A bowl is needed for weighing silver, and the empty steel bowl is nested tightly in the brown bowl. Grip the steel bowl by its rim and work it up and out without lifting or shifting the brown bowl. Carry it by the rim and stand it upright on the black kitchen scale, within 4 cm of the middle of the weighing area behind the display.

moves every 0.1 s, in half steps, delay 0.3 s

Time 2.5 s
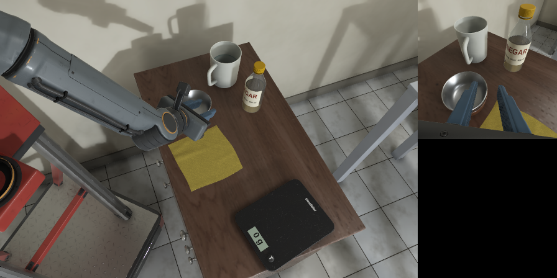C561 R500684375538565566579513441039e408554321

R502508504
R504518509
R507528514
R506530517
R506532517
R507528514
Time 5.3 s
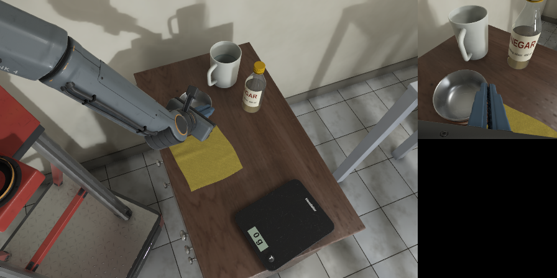C561 R503693380535566567579517441003e418559323

R500496504490500503500
R501500502494500510500
R504502498504500512500
R503504496511502508500
R498502496513500498500
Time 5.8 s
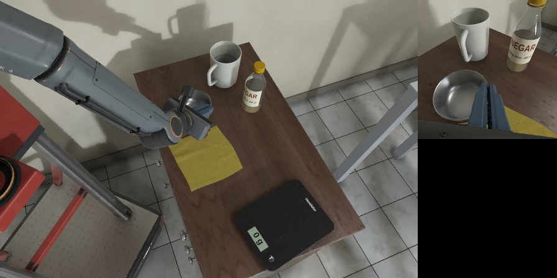C561 R502692380539566565580512441003e416558324

R495494498510500488500
R496492500500500487500
R499492503486500489500
R500496504483500502500
R502502504488500517500
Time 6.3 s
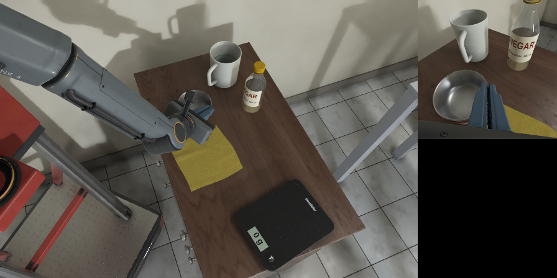C561 R502692379538562569580516442003e419559323

R505506497503500519500
R502506495517500512500
R500502496516502501500
R498498501503502492500
R497498504495500489500
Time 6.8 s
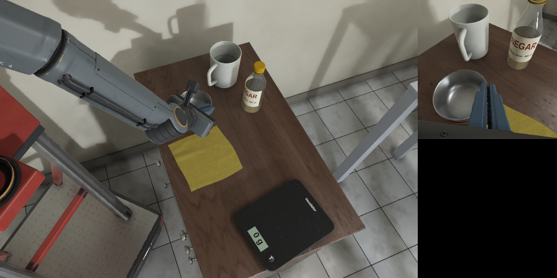C561 R503692380534569564579515441003e416558324

hold
hold
R498500501
R497498499506500495500
R496496497511500490500
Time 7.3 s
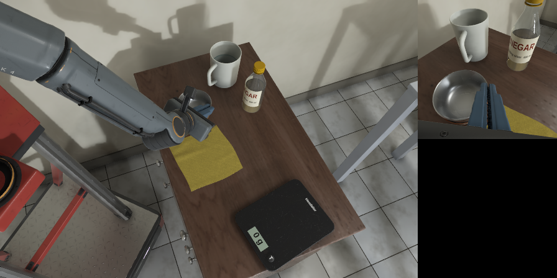C561 R503692380537565567579515441003e417558323

R498494501498500492500
R500494504483500497500
R503496505482500509500
R504502500492500520500
R504504496509500518500
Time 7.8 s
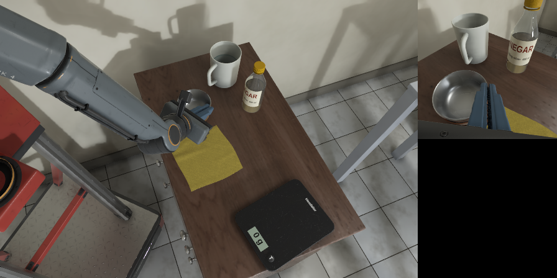C561 R502691380541561568580512441003e417558323

R502504495521502507500
R498498496521502492500
R496492500508500480500
R495490503491500482500
R496490506480500492500
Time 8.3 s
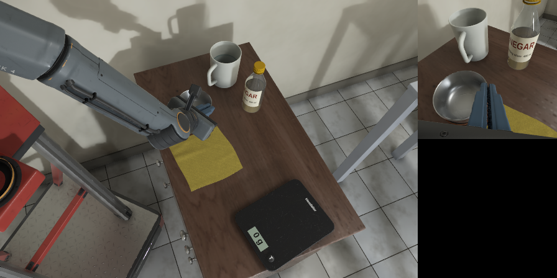C561 R503691379534565568579520441003e418559323

R502494504484500508500
R504500500496500518500
R504500496507500514500
R500494496513502504500
R499490498509500496500
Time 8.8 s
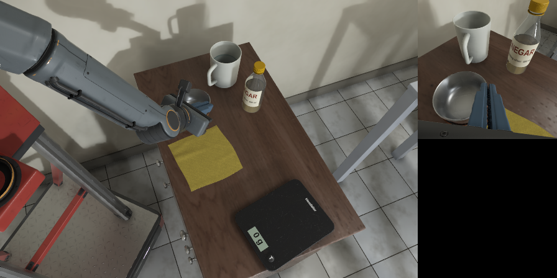C561 R502689380539567564580510441003e413557324

R498488501501500493500
R498492501
hold
hold
R500488500
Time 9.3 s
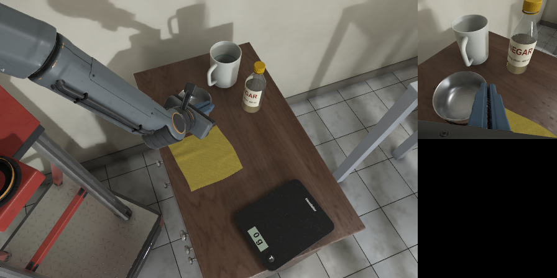C561 R503688380537564567579515441003e414557323

R503474496
R512458483
R523452466
R537460441500502500500
R553474422499506498500
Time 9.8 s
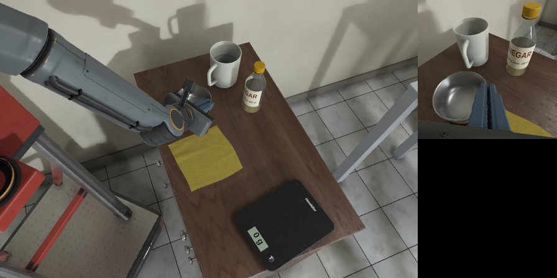C561 R503685379538564567579515441003e411556322

R561484411500510500500
R561490411500516500500
R564492409501520497500
R563496412501522497500
R564498409502524499500
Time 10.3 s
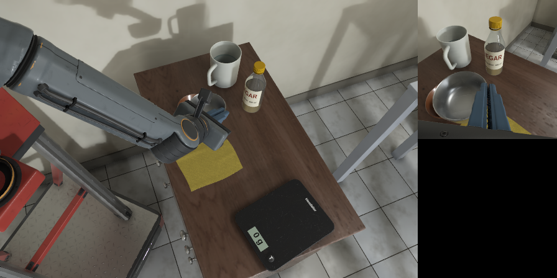C561 R514676362540564565577515438003e410555316

R563498408502526499500
R563500408502526499500
R563500408501528497500
R563504408501528497500
R561504409501526497500
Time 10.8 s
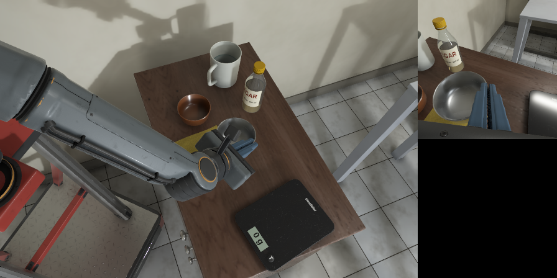C561 R531675337553563557563515424003e416558309

R563508408502524499500
R561512409502522499500
R559520412501520497500
R556528416501516497500
R545546433500510500500
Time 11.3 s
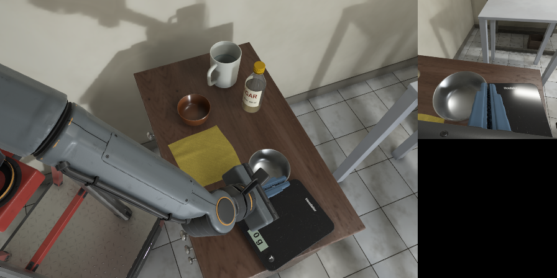C561 R548676311566561543543516411003e424563301

R531558455500506500500
R516552478
R504538491
R500522500
R500516500
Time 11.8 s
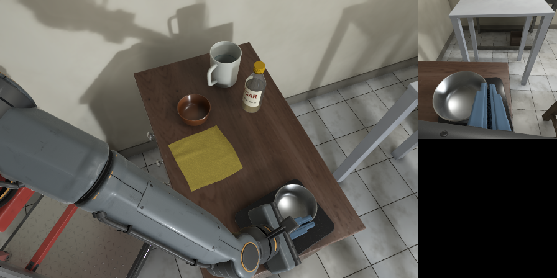C561 R561686291571561535532517407003e435574293

hold
R498502501
R499500503
hold
R500500500500500500540
